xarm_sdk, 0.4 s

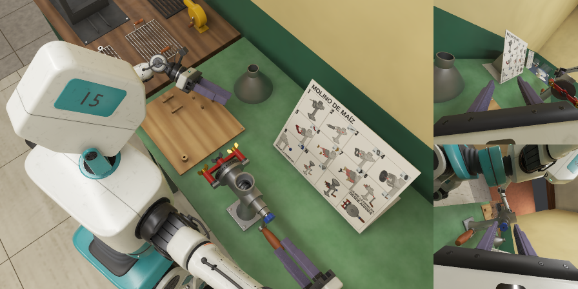R 218 -437 1015, 24 97 -1, 35 -8 93, 46. L 542 13 963, 21 -94 -27, -70 -34 64, 66. Base. Camera -42 -536 2096, 33 36 -88, 62 -78 -9
right.set_servo_cartesian([218.0, -437.1, 1014.6, 90.4, -20.9, 165.7])
right.set_gripper_position(302)
left.set_servo_cartesian([542.2, 12.9, 962.6, 113.0, -46.4, -4.5])
left.set_gripper_position(435)
base.move(0.0, 0.0, 0.0)

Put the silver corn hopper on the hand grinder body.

right.set_servo_cartesian([218.0, -437.0, 1014.7, 90.4, -20.9, 165.7])
left.set_servo_cartesian([645.7, 63.4, 945.8, 152.1, -64.1, -30.8])
